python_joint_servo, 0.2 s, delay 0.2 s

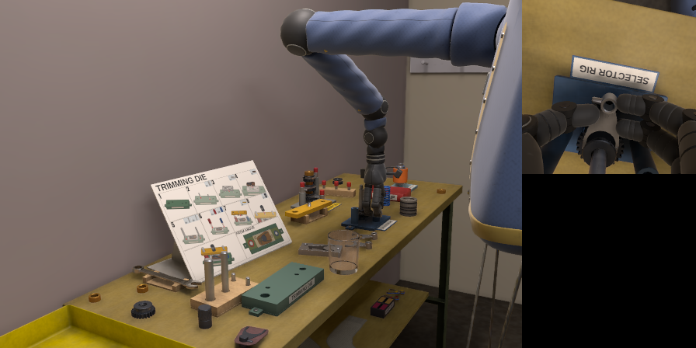R joints 96 8 121 108 56 -3 69, 490 -700 37, -2 -3 -100, 4 100 -3, 17, tips 0 -22 159, 15 17 160, -15 19 160. Torso joints 873. Base. Camera 148 1061 573, 39 -90 -22, -92 -39 -3
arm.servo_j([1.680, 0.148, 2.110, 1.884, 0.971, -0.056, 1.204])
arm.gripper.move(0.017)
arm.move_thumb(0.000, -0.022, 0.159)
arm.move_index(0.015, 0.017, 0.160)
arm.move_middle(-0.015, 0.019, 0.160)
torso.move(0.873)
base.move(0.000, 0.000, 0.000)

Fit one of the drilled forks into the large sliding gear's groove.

arm.servo_j([1.686, 0.156, 2.122, 1.874, 0.964, -0.067, 1.206])
arm.gripper.move(0.002)
arm.move_thumb(0.000, -0.016, 0.157)
arm.move_index(0.015, 0.013, 0.159)
arm.move_middle(-0.015, 0.014, 0.158)
torso.move(0.874)
